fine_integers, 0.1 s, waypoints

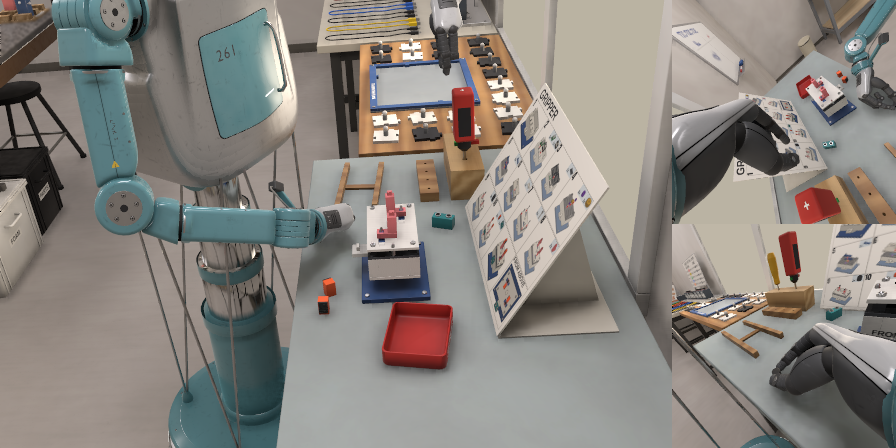R 242 42 825, -60 53 -60, 67 75 0, 2, tips 15 34 125, 16 59 126, 7 44 70. L 411 248 1103, 0 0 -100, -57 82 0, 9, tips 15 -30 124, 15 -64 125, 6 -43 74. Base. Camera 999 -1039 1599, -48 71 -51, 85 52 -9
24205,4197,82458,-8006,-20961,-3953,197,1541,3433,12456,1581,5887,12568,657,4373,7004,41108,24800,110290,9442,-29942,-57,873,1494,-3003,12405,1505,-6437,12507,646,-4316,7378,0,0,0

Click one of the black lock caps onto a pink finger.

24175,4300,82001,-8327,-21340,-3453,0,1497,3762,12391,1638,5501,12458,651,4364,6982,41040,24791,110268,9485,-29843,16,859,1475,-2990,12405,1477,-6412,12497,639,-4325,7379,-2,1,-3
